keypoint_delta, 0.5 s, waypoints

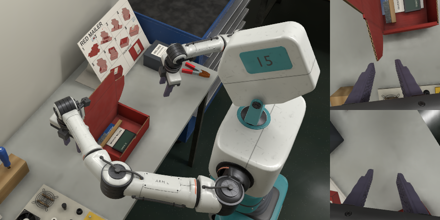R 77 1377 1231, -12 97 20, 28 22 -93, 52. L -256 1323 890, -3 99 13, 88 9 -47, 45. Base. Camera 1477, 4 78 63, 100 -6 0

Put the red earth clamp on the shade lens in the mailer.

R611505646574510485495497483 L500500500500500500500500500 B500500500
